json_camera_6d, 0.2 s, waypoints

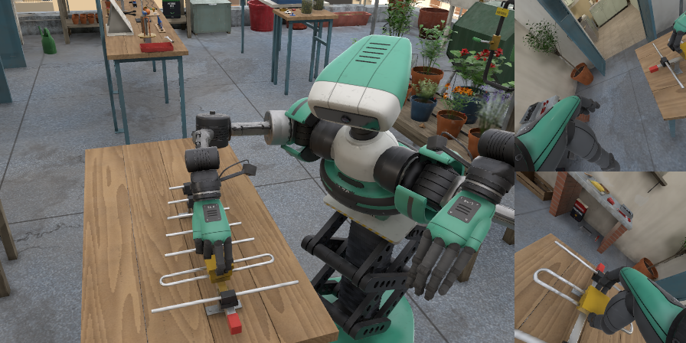R -83 192 951, -5 86 51, 29 50 -82, 41, tips 15 17 124, 24 73 125, 7 73 125, -10 43 56, -22 42 51. L 291 158 724, -3 86 51, 75 -32 58, 96, tips 15 12 123, 21 -106 124, 4 -106 125, -13 -107 122, -28 -104 102. Base. Camera 758, 3 -86 -51
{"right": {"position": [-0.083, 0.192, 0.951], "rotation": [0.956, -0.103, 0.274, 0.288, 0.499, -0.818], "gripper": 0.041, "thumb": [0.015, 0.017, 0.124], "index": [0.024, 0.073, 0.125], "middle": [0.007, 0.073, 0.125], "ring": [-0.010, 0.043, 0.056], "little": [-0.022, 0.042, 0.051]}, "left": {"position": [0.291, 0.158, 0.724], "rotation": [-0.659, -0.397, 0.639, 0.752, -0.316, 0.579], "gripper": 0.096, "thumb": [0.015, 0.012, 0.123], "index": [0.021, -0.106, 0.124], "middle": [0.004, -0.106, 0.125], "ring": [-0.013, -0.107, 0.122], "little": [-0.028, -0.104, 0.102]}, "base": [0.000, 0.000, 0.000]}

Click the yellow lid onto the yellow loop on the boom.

{"right": {"position": [-0.083, 0.197, 0.954], "rotation": [0.956, -0.103, 0.274, 0.288, 0.498, -0.818], "gripper": 0.026, "thumb": [0.017, 0.039, 0.119], "index": [0.023, 0.063, 0.123], "middle": [0.006, 0.062, 0.122], "ring": [-0.010, 0.043, 0.056], "little": [-0.021, 0.041, 0.051]}, "left": {"position": [0.291, 0.158, 0.724], "rotation": [-0.659, -0.397, 0.639, 0.752, -0.315, 0.580], "gripper": 0.096, "thumb": [0.015, 0.012, 0.123], "index": [0.021, -0.106, 0.124], "middle": [0.004, -0.106, 0.125], "ring": [-0.013, -0.107, 0.122], "little": [-0.028, -0.104, 0.102]}, "base": [0.000, 0.000, 0.000]}
